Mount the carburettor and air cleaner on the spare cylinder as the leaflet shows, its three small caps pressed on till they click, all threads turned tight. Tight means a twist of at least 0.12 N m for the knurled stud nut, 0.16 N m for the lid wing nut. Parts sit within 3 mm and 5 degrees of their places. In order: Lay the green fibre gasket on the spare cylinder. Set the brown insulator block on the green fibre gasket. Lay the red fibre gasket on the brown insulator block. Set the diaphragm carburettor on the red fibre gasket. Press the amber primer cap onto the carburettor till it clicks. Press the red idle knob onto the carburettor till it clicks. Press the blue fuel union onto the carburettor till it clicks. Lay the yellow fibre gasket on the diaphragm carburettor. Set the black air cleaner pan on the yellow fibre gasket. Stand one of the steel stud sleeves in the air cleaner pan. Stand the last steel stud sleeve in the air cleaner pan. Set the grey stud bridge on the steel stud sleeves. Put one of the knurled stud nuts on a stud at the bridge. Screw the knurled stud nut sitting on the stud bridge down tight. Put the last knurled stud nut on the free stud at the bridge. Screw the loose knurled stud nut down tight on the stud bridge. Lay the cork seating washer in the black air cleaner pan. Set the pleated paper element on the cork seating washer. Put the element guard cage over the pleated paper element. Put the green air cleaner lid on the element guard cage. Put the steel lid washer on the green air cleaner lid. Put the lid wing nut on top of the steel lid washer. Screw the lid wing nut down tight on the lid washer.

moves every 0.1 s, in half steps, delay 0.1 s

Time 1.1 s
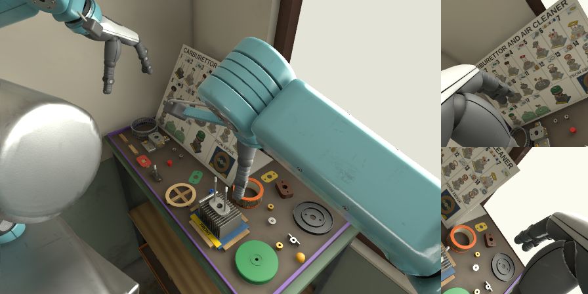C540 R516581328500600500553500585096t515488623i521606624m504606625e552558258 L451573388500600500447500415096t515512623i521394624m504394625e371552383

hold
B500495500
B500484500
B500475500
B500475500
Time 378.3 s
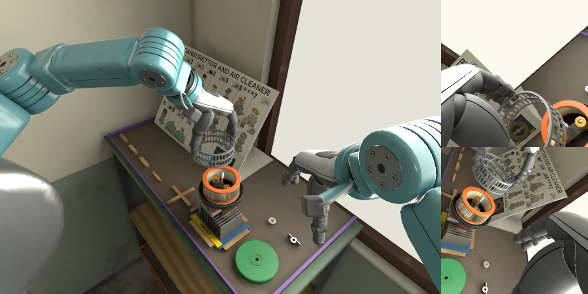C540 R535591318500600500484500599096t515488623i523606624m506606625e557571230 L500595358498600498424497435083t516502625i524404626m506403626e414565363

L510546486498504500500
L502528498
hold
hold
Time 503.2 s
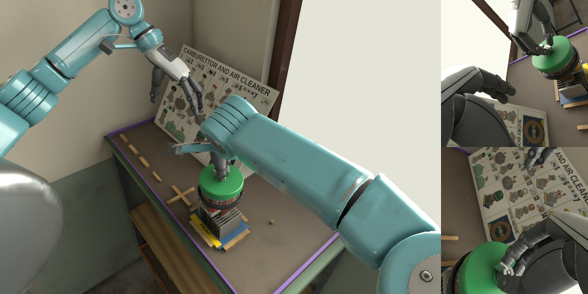C540 R503608353500600500519500598006t515536623i524557625m505556625e542556269 L475591392500600501406500535096t515512623i524394624m506394625e401579373

R500498502502540500500t502519493i498490496m500490495
R500498500500510500500t503521491i498489496m500489494
Rt503523491m500488494
Rt502515495i498493498m500492496
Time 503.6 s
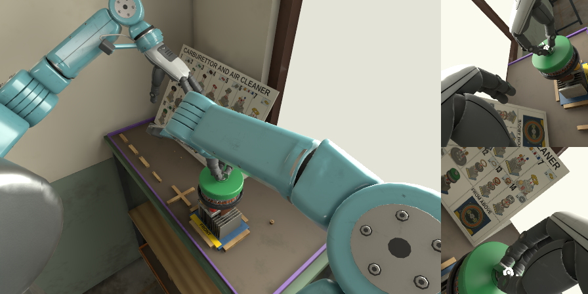C540 R503608353500600500555500583005t515536623i524557625m506556625e534550273 L475591392500600501406500535096t515512623i524394624m506394625e401579373

Rt502516494m499491496
Rt502517494i498492497
R500500500500506500500
R500500502500540500500t502515495e467482519
R500500502500580500500
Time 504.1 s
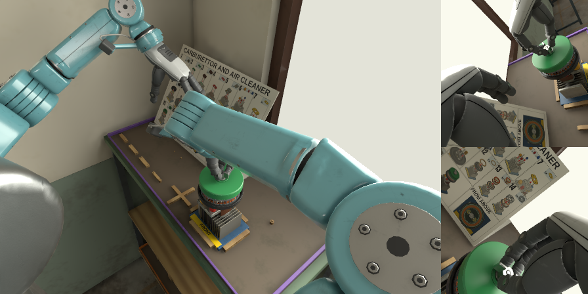C540 R503608353500600500556500583006t515536624i524557625m506556625e534550274 L475591392500600501406500535096t515512623i524394624m506394625e401579373

R500500502500600500500t502516494i498493497m500492496e416480558
R500500500500600500500t503518494
R498498500500566500500t503521492i498492497m499490495
R498500500500526500500t504523491i498491496m499489494
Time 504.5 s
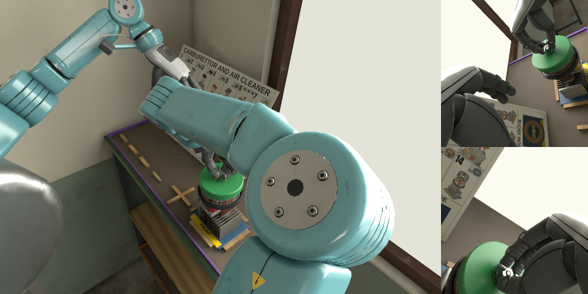C540 R503608353500600500595500531006t514535624i524556625m507556625e518546284 L475591392500600501406500535096t515512623i524394624m506394625e401579373

R500500500t504523490i497490496m499488493
Rm499488494
hold
Rt503516494i499492497m499491495
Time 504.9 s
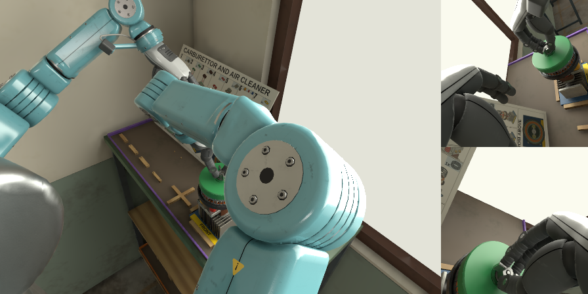C540 R503608353500600500598500520005t515536624i523557625m506556625e516547286 L475591392500600501406500535096t515512623i524394624m506394625e401579373

Rt503515495m500492496
R502498500500504500500i499493497
R500498502500524500500
R500500502500542500500
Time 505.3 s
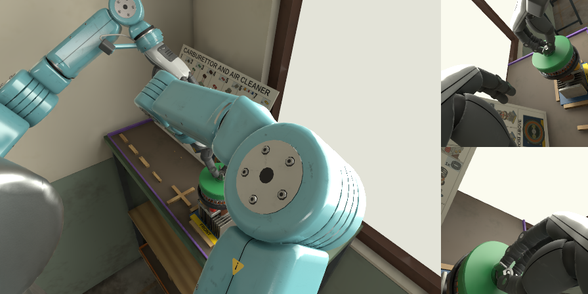C540 R503608353500600500598500519006t515535624i524557625m505556625e516547286 L475591392500600501406500535096t515512623i524394624m506394625e401579373

R500500500500532500500
Rt503519493i498492498m500491496
Rt503521492i498491497m500490495
Rt503516494i498493497m500492496
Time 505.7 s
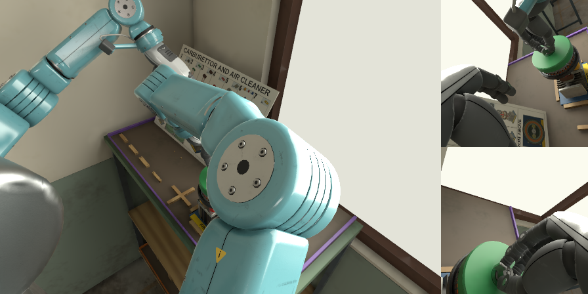C540 R503608353500600500600500498006t515536624i524557625m506556625e512548290 L475591392500600501406500535096t515512623i524394624m506394625e401579373

Ri498493497
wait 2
Rt501508498i499496499m500496499
Rt500501500i501500500m500499500
Rt500499500i500501500m500501500
Rt500499500i500502500m500502500
Rt500498500i499502500m500503500
Rt500498500i500503500m500503500
Rt501491500i500509500m500511500
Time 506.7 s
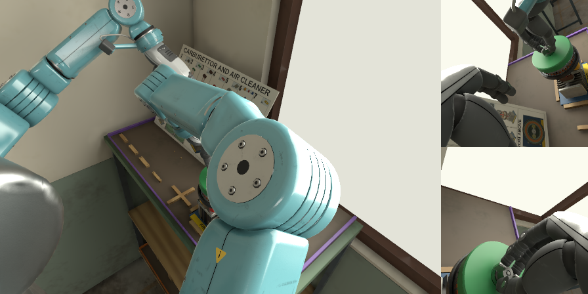C540 R503608353500600500600500499011t515533624i524560625m506559625e512548290 L475591392500600501406500535096t515512623i524394624m506394625e401579373

Rt501493500m500509500
Ri500506500
Rt500498500
hold
hold
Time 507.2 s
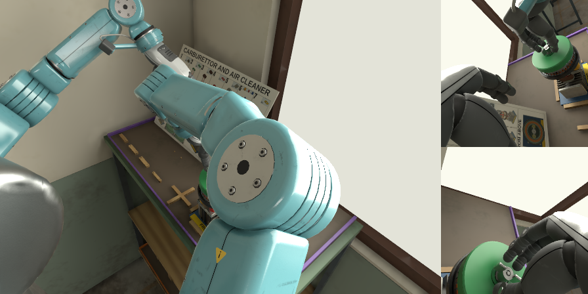C540 R503608353500600500600500499028t515525624i524568625m506568625e512548290 L475591392500600501406500535096t515512623i524394624m506394625e401579373

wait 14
R500496500
R502480500e493490495
R502466502500490500500e496482486
R500474502500452500500e525482468
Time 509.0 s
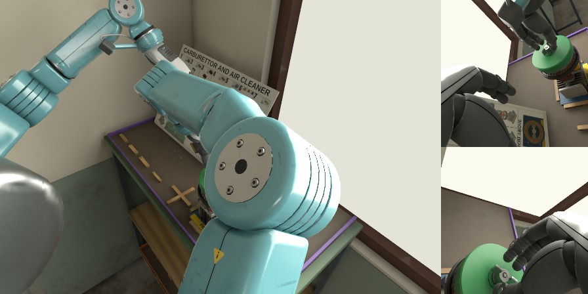C540 R503605353500600500600500499028t515525624i524568625m506568625e511547289 L475591392500600501406500535096t515512623i524394624m506394625e401579373

R500490500500412500500e563488448
R502498498500394500500e585500436
R502498498500390500500
R500500500500390500500e590532441
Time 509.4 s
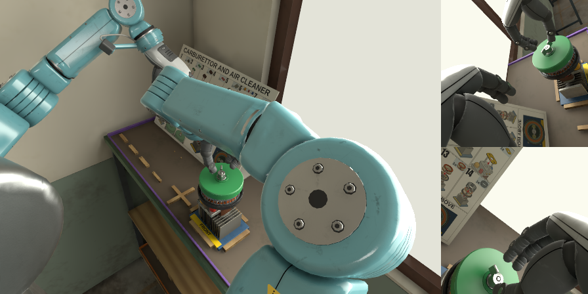C540 R503603353500600500580500560028t515525624i524568625m506568625e522545280 L475591392500600501406500535096t515512623i524394624m506394625e401579373

R500502502500390502500
R500500500500390502500
R502500500500392502500e564564472
R500500500500394502500e554582496
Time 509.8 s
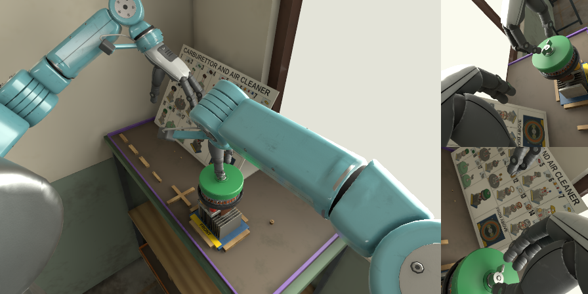C540 R503603353501600500511500599028t515525624i524568625m506568625e541555269 L475591392500600501406500535096t515512623i524394624m506394625e401579373

R500500502500394502500e542602524
R504504501498394500500
R502504502498392500500
R498500500500388500500
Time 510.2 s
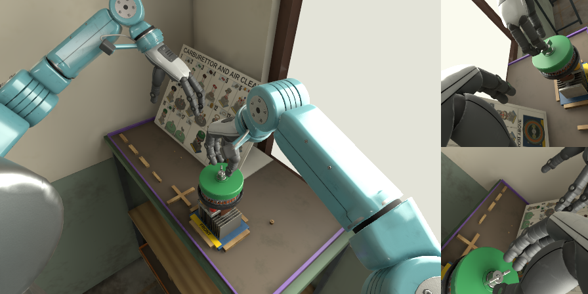C540 R504603353501600500437501578028t515525624i524568625m506568625e549573272 L475591392500600501406500535096t515512623i524394624m506394625e401579373

R498502500500390500500
R500506500498402500500e445510574
R500512500498416500500
R500522500500448500500
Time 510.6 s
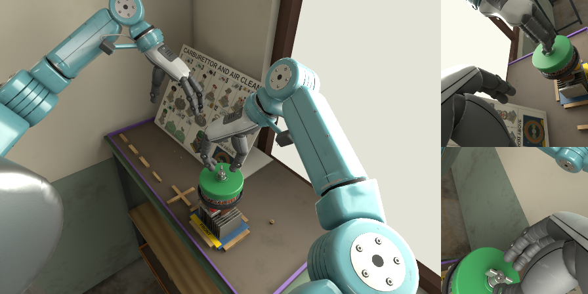C540 R504603353499600500401499512028t515525624i524568625m506568625e541580287 L475591392500600501406500535096t515512623i524394624m506394625e401579373

R500530500t500502500i500499500m500497500e492508513
R502522500t500505500i500496500m500495500
R500508500500500498500m500495500
Rt500504500i500496500m500495500
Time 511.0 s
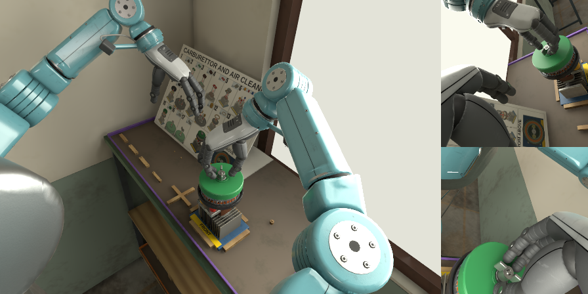C540 R504608353499600500400499497022t515528624i524566625m506565626e537581291 L475591392500600501406500535096t515512623i524394624m506394625e401579373

Rt500504500i500496500m500495500
Ri500496500m500495500
Rt500504500i500496500m500495500
Rt500504500i500496500m500495500
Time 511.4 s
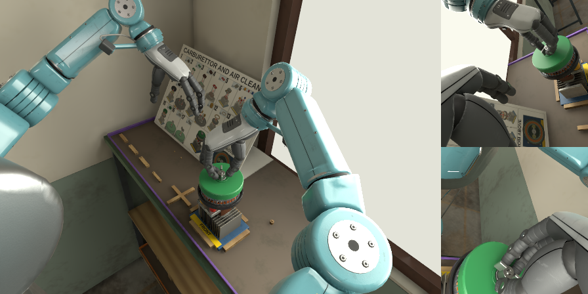C540 R504608353500600500400500497013t516532624i524561625m506559626e537581291 L475591392500600501406500535096t515512623i524394624m506394625e401579373

Rt500504500i500496500m500499499
Rt499500500i500495500
Rt500507498i499497499m500495498
Rt501515494i498494497m500490496
R502500500500506500500t502518494i498493497m500489496
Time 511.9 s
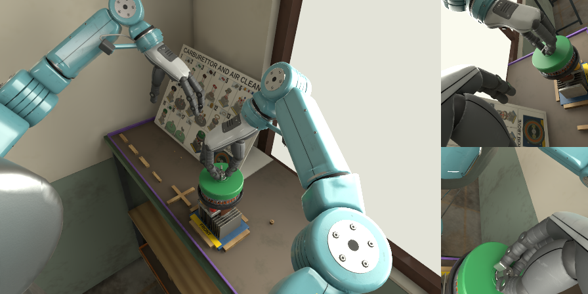C540 R504608353500600500400500497008t515534624i524558626m506558625e537581291 L475591392500600501406500535096t515512623i524394624m506394625e401579373

R502500500500544500500t502517494i499492497
R502500498500588498500t502518493m499489495e561492426
R502500498500612500500
R500500498500612502500t502520492i498491496m499487494
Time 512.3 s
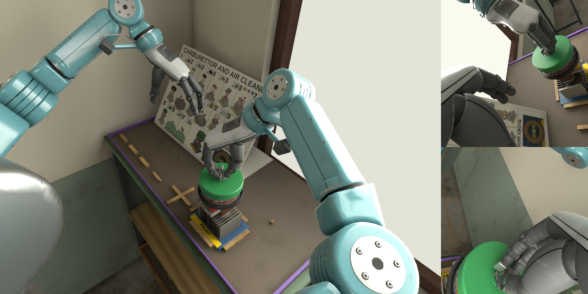C540 R504608353501600500404501529006t516536624i524558625m507557626e544581284 L475591392500600500406500535096t515512623i524394624m506394625e401579373

R500500498500574502500t502522491i497489496m499486493e522474450
R500498498500528502500t503523490
hold
Rt503521491i497490496
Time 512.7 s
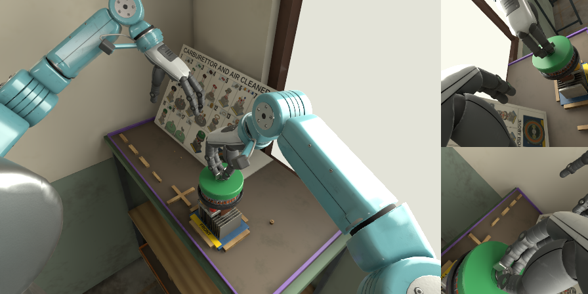C540 R504608353500600500433500574006t515537624i524558625m507557626e550576273 L475591392500600500406500535096t515512623i524394624m506394625e401579373

Rt502516495i498492497m498489495
R498500500500500500500t502518493i498491496m498488494
Rt502517494i498492497
R500500500500514500500t502517494m499490495
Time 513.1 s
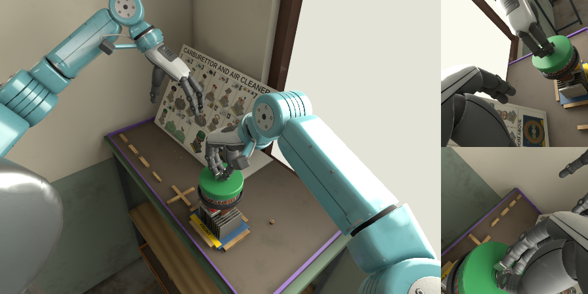C540 R504608353500600500433500574006t515536624i524558625m506556626e550576273 L475591392500600501406500535096t515512623i524394624m506394625e401579373

R500500500500550500500
R500500500500584500500e494446473
R500500500500598500500
R500500500500594500500t503520492i498491497m500489495
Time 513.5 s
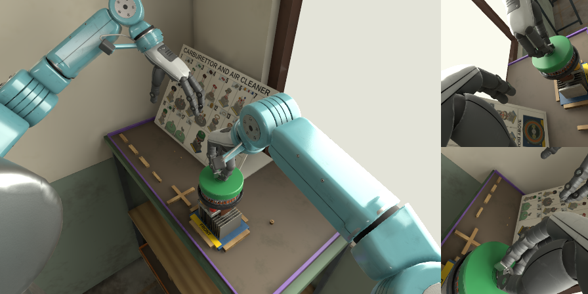C540 R503608353500600500462500592005t515536624i523558625m505556625e550570269 L475591392500600501406500535096t515512623i524394624m506394625e401579373

R500498502500558502500t503523490i498489496m500488494
R502498502502522502500t503524490
hold
hold
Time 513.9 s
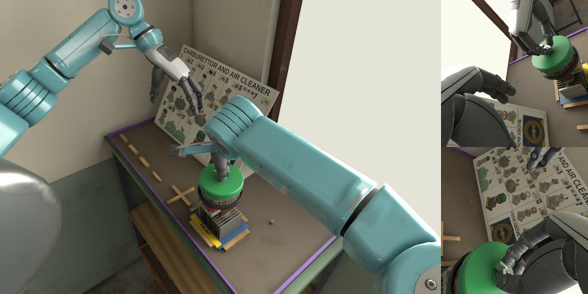C540 R503608353500600501505499600005t516536624i523557625m505555625e546563269 L475591392500600501406500535096t515512623i524394624m506394625e401579373

hold
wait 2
R500500500498542500500
R500500502498586500500e446448533
R498500502500604500500t502521492i498490496m500490495
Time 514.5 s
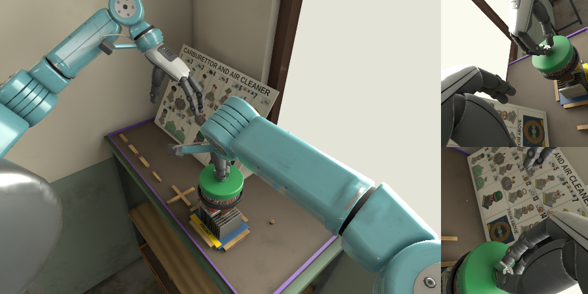C540 R503608352500600500518500598005t516536624i524558625m506555625e544561270 L475591392500600501406500535096t515512623i524394624m506394625e401579373

R500498502500600500500t502523491m500489495
R500498502500564500500t502524490i498489496m500488494
hold
hold
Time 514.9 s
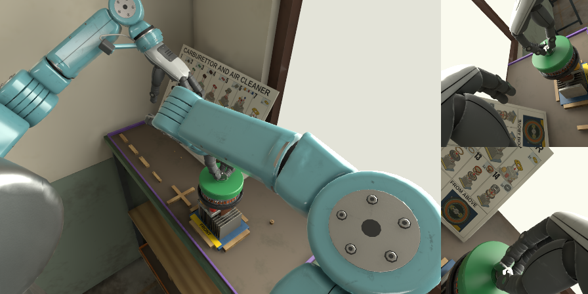C540 R503608353501600500574500568005t516536624i524557625m506555626e531552279 L475591392500600500406500535096t515512623i524394624m506394625e401579373

hold
hold
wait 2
R500500502500542502500e467488521
R500500502500582502500
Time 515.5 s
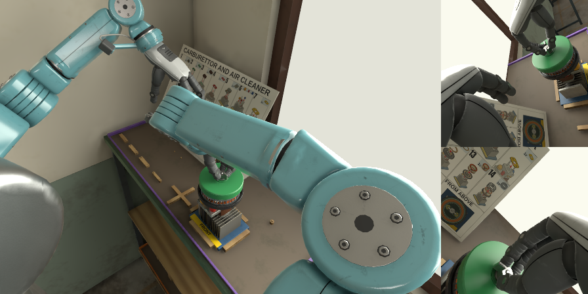C540 R503608353501600500575499567005t516536624i524557625m507555626e531552279 L475591392500600501406500535096t515512623i524394624m506394625e401579373

R498500502500598500500
R500500502500594502500
R500500502500560502500e457506533
hold
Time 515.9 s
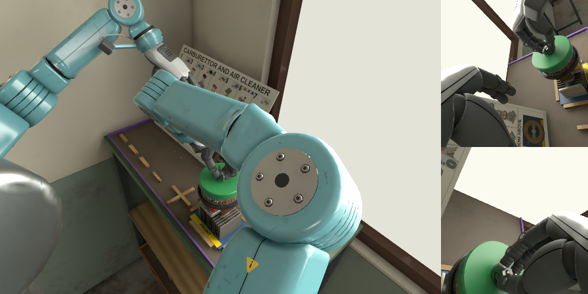C540 R503608353500600500600500508005t515536624i524556625m507556626e517552290 L475591392500600501406500535096t515512623i524394624m506394625e401579373

Rt505525489i498491496
hold
hold
R500500502500500502500
